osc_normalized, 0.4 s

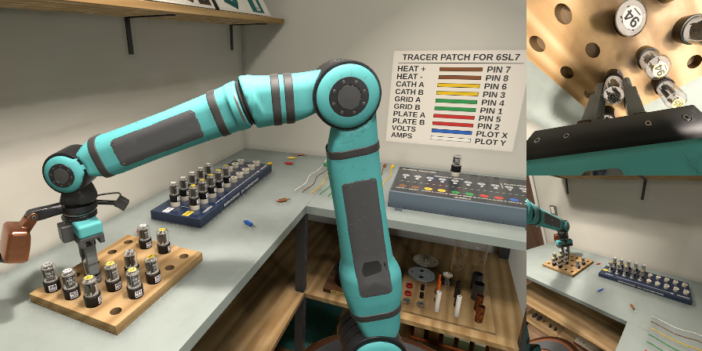R 687 66 62, 0 0 -100, -74 67 0, 28. Base. Camera 227 745 514, 11 -94 -33, -99 -11 -2

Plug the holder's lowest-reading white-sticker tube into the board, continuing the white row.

[-0.004, 0.000, 0.308, 0.000, 0.000, 0.000, 1.00, 0.000, 0.000, 0.000]
